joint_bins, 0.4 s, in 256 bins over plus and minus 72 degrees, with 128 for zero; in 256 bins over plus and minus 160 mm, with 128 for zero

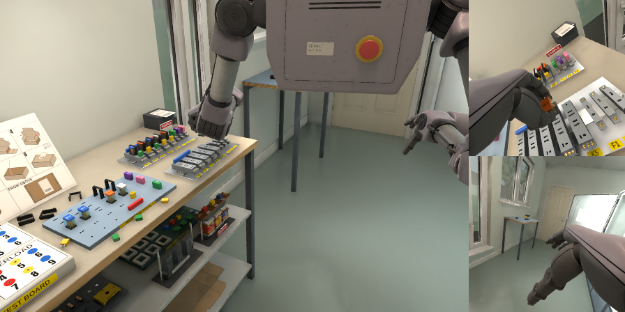R joints -46 12 139 17 -26 17, 319 -241 212, 45 38 -81, 89 -17 42, 96, tips 15 -12 123, 26 105 124, 5 106 125, -16 106 122, -40 102 103. L joints 11 19 81 -17 -84 76, 477 508 121, 0 0 -100, -20 -98 0, 22, tips 14 -30 124, 22 -66 125, 5 -67 125, -12 -42 56, -28 -39 51. Torso joints 641. Base. Camera -794 13 655, 87 24 -44, 26 -97 -3

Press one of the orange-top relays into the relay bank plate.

129 129 128 127 128 130 255 128 128 128 128 128 128 128 128 128 128 128 128 128 128 128 129 127 127 127 128 128 18 129 128 128 128 128 128 128 128 128 128 128 128 128 127 128 128 135 125 126
